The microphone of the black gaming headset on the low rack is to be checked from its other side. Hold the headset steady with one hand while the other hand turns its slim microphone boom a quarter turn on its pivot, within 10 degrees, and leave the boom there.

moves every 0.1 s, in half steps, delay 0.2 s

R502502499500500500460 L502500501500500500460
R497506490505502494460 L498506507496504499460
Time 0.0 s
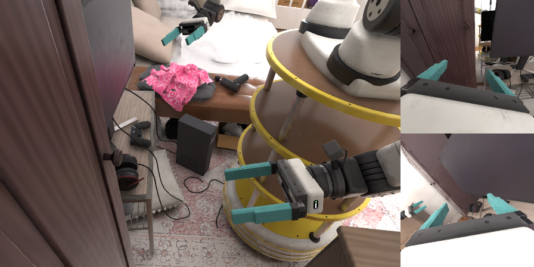C543 R485593470449521417424534555110e542495529 L525599316403525493501530595110e602498300

R490514474510504486460 L491516513487510500460
R480520456520504475500 L482528524479516500460
R475526447530502462500 L473540535471524501460
R477528444539498455460 L469546541466528500460
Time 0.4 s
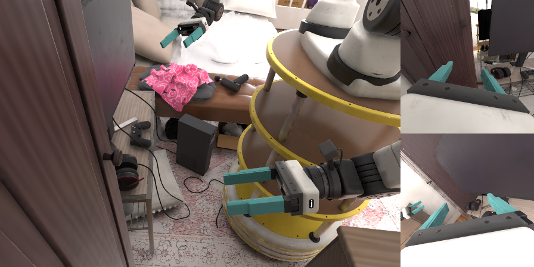C543 R483595466449529419427536558109e541493527 L524601318403525496506536593071e600500300

R480530448543496456473 L469546541466528498460
R482532449545494461500 L469546543466528498477
R482536447547494469500 L469546543466528498500
R479542446550494479500 L469548543466530498500
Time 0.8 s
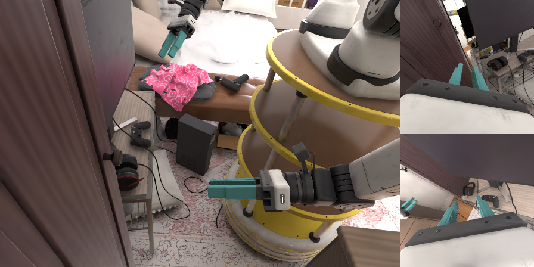C543 R478601454466564431438540568051e536479506 L517610327404526510524557578022e591508300

R478550442548494487500 L469548541464530498500
R478556436548496498500 L469550543464528498500
R480560433546498507500 L467550543466528498500
R479564431541498512500 L467550543466528498500
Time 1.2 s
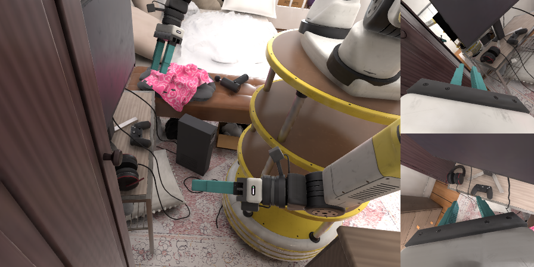C543 R473611441479588457440523577051e531475477 L509621336408531523539575553022e580514302

R479566431536500516500 L465552544464528498500
R482568432531504520500 L465554544464528498500
R485568436523506522500 L463554545466528498500
R488568439515510521500e470570492 L461554545466528498500
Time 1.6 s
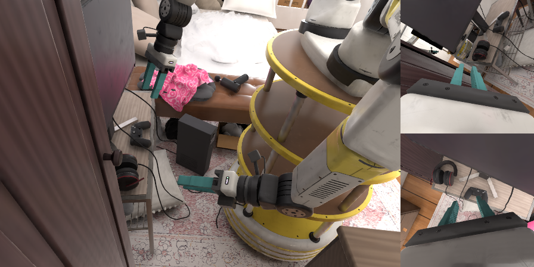C543 R467624426470594484439494579051e530482448 L502632345414539533548585523022e567519307

R488568441503516522500e466580510 L460556546464528498500
R490570434489520524500e459596531 L458562546464528498500
R489572430475522527500 L454564548466526498500
R490572428465524529500 L453558546470522499500
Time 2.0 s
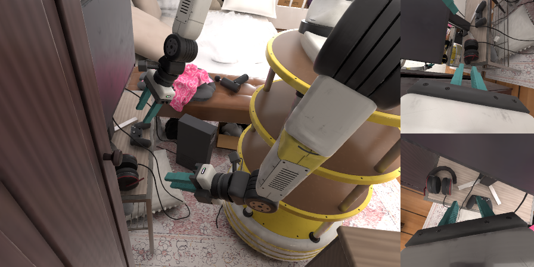C543 R464638412454589495449478583051e525497443 L493644355422549539549586489022e554524316

R493570429462522533500 L459550538479516498500
R495560435461518531500 L466538527487510498500
R496548447466514527500 L474526518493506498500
R498532467479510519500 L485516513496502499500
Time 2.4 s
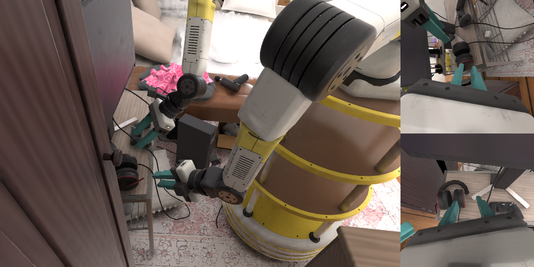C543 R461652396435574485467491594051e517524451 L483656363429558540547581466022e542531327

R501516489490504509500
R502506501
R503504503
hold
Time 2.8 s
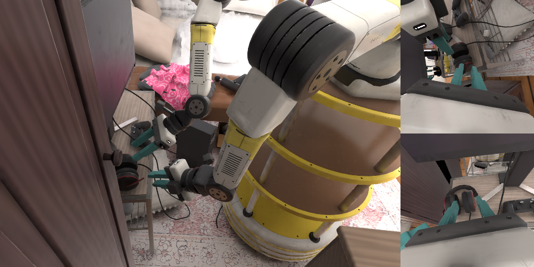C543 R460657390426564480474499597051e518542452 L480659366430559540547580463022e539533330

hold
hold
R503504503
hold
L502502501
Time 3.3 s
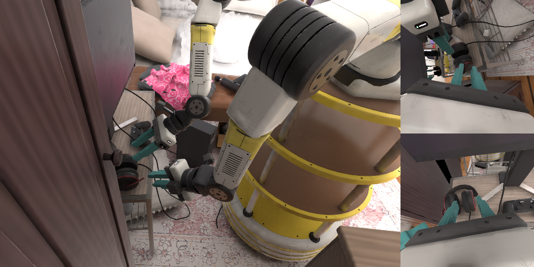C543 R460657390426564480474500596051e518542453 L480659365430559540547580463022e539533330

hold
hold
R496510501 L494506506
R492522500 L483512513501502502500
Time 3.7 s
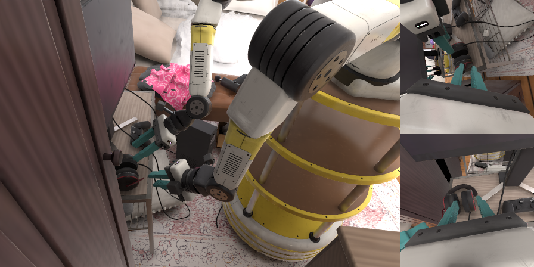C543 R461658390426564480474500596051e518542453 L480659365430559540547580463022e539533330

R487536498 L472522519
R482540495e510532484 L469528522
R484540496e510530484 L469526522
R488532495 L474522516
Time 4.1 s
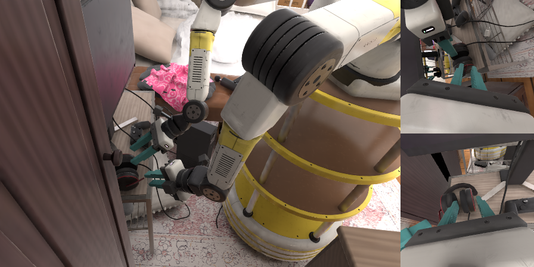C543 R458664390426564480474500596051e519547452 L476663368430558541546581463022e538537332

R491524499 L480518510
R494518500 L488512510
R496510501 L494506506
hold
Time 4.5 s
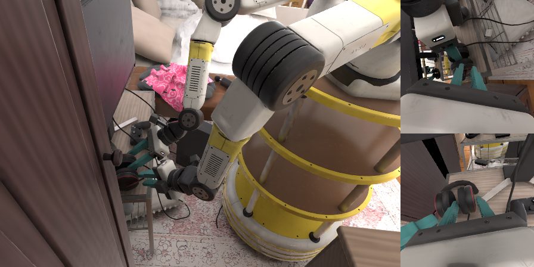C543 R455670389426564480474500596051e521554449 L470667371430558541546581463022e535542336

hold
R502500501499500498460
R501500502499500498460
R501500502500500500460
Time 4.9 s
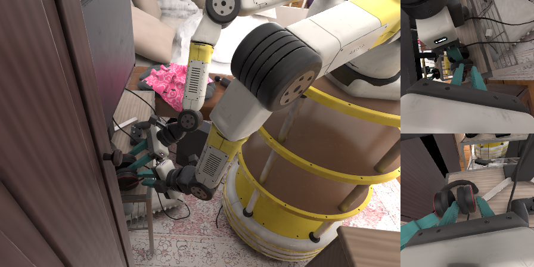C543 R455671389426564480473500596051e521555449 L470668372430558541546581463022e535543337

R502500501500500500460
R502500501498500501490
R502500499498500501490
R500500500500500500490
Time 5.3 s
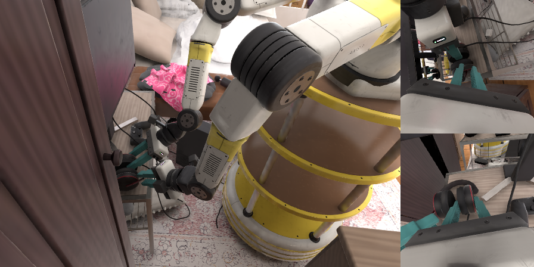C543 R455671389427565480474500596040e521555449 L470668372430558541546581463022e535543337

hold
hold
hold
hold
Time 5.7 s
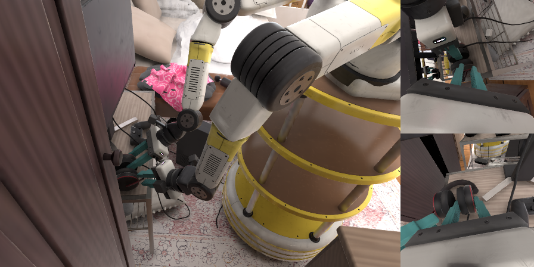C543 R455671389427565480473500596040e521555449 L470668372430558540546581463022e535543337

hold
hold
hold
R501498502
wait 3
L501500502500500500496
hold
hold
L502500501500500500496
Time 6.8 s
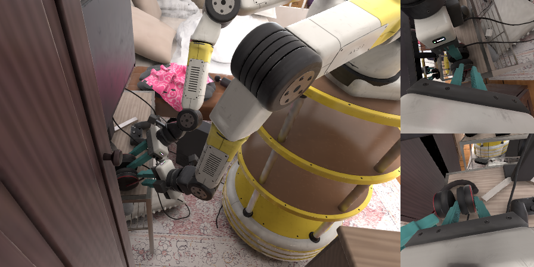C543 R455671389427565480474500596040e521554449 L470668372430559541546581463022e535543337

L502500501500500500496
L502500499498500501496
L500500500498500501496
L501500502500500500497
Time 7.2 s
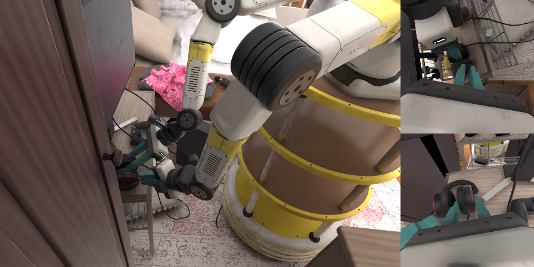C543 R455671389427565480474500596040e521554449 L470668372430559541546581463011e535543337

hold
L501500502500500500497
hold
hold
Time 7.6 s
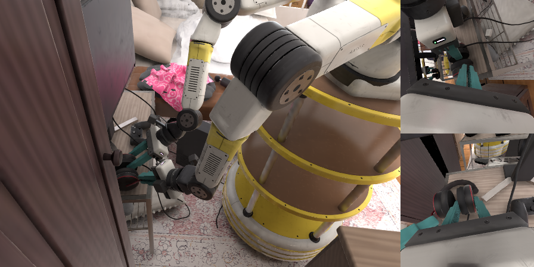C543 R455671389427565480474500596040e521554449 L470668372430559540546581463006e535543337

hold
L500498500505494496500
L498494501510490493505e507490488
L494488500515484489500
L491484499521480487500
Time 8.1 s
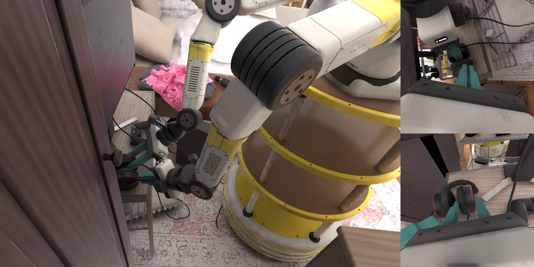C543 R455671389427565480473500596040e521554449 L470667372430559540549581466005e535543337

L489484497525478486500
L489486497525478486500
L491488497523478485500
L489490499523478485500
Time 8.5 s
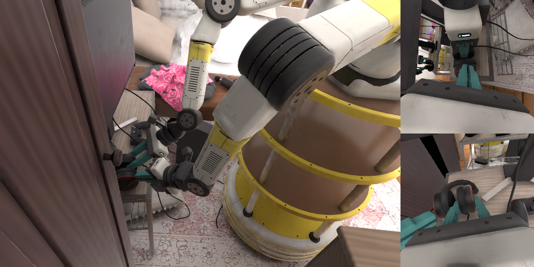C543 R455671389427565480474500596040e521554449 L467664371431560540561579487006e537540333

L489490497525476486500
L489490497525476486500
L489492497523478487505
L487492498523478487500
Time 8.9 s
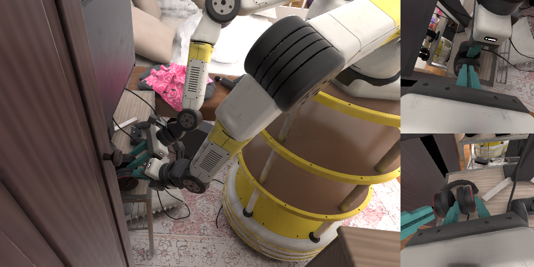C543 R455671389427565480474500596040e521554449 L465662371431561539569571512006e539539331

L487494498524478484500
L487494498524478484500
L486496496523478487500
L486496496523478487500
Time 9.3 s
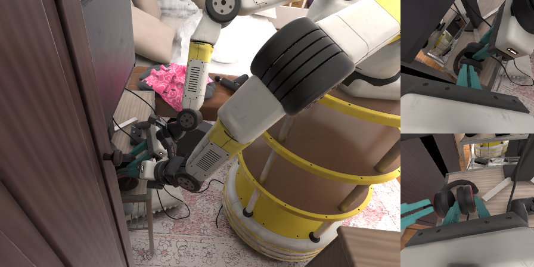C543 R455671389427565480474500596040e521554449 L462660370432562539573558536006e541539328

L486496496523478487500
L484498496523478487500
L484500495523476487500e512512490
L484500495523476485500e512514490
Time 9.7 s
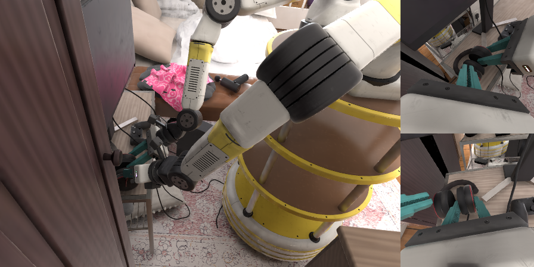C543 R455671389427565480474500596040e521554449 L459659369432562539571542557006e543540326

L482502495523476485500e510514493
L482504495523478487500e507516496
L482506495523478487500e504518499
L482508495523478487500e502518501
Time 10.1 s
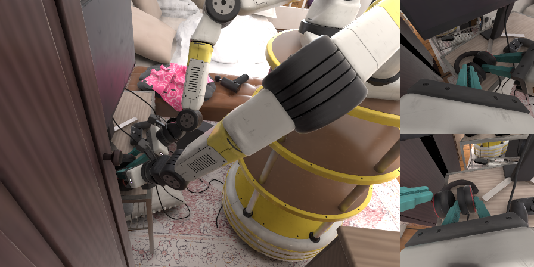C543 R455671389427565480474500596040e521554449 L454659368433564538563522575006e545542324

L484508495517482488500e499514504
L489508497512486492500e495510506
L496506499505492496500
hold
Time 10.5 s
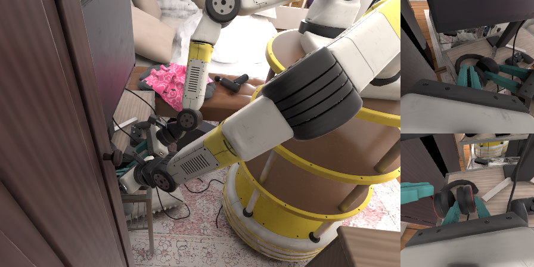C543 R455671389427565480474500596040e521554449 L450660366434565538553504585006e546546324

L502502501
hold
R502500499498500501514 L502502501500500500514
R502500499498500501511 L502502501500500500513
hold
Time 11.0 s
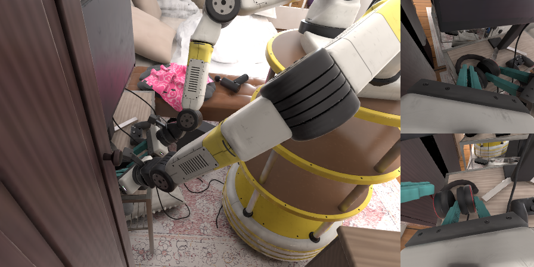C543 R455671389427565480474500596040e521554449 L450660366433565537550502586005e546547325

hold
hold
hold
R503498503 L502498501
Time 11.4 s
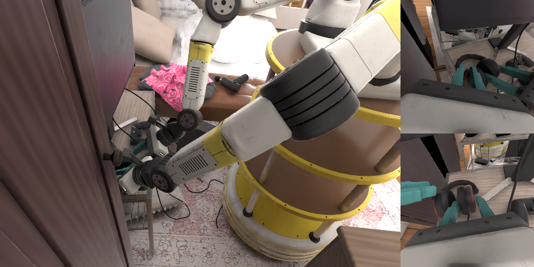C543 R455671389427565480473500596051e521554449 L450661366434565537550501586018e546547325

R510486505 L513488496
R519468507 L526476490
R530446510 L544460480
R541430511500500500517 L556446472501502502527
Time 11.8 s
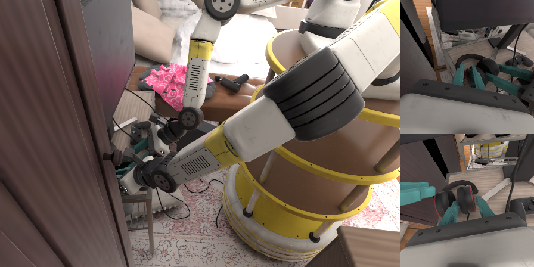C543 R456668389426565480473500596051e521553450 L452659365434565537550502586018e547546324

R545422511500490500500e483414526 L563440466
R545422511500480500500 L564442470500500500500
R538436509500482500500 L554452477
R529456506500486500500 L537466485
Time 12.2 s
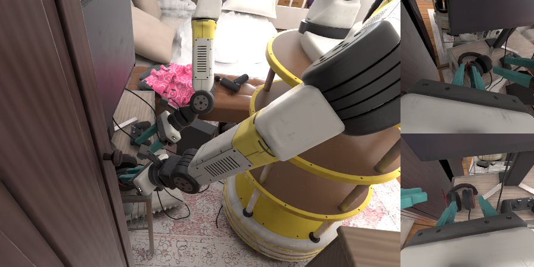C543 R465653391428565476469500595068e517539455 L463647358433564537550502586024e554534315

R515478502 L519482494
hold
hold
R501500502
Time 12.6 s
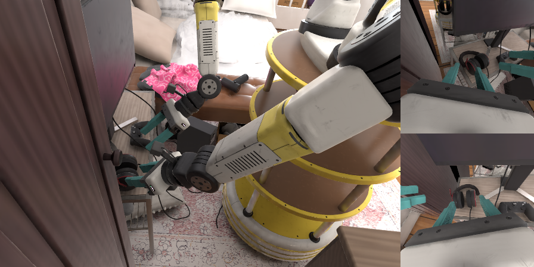C543 R470645392430565470461500592068e516528461 L470641355433564537550502586045e560524311

L501500502
hold
hold
hold
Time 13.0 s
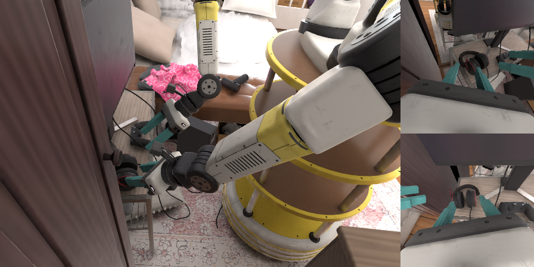C543 R470644392430565470461500592068e516528461 L470641355433564538550502586045e560525311

hold
hold
hold
hold
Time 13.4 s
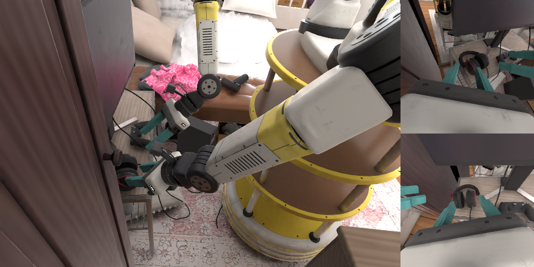C543 R470645392430565470461500592068e516528461 L470641355433564538550502586045e560525311

hold
hold
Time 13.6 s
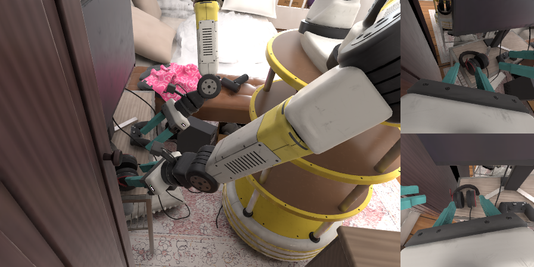C543 R470645392430565470461500592068e516528461 L470641355433564538550502586045e560525311

hold
hold
hold
hold
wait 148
done
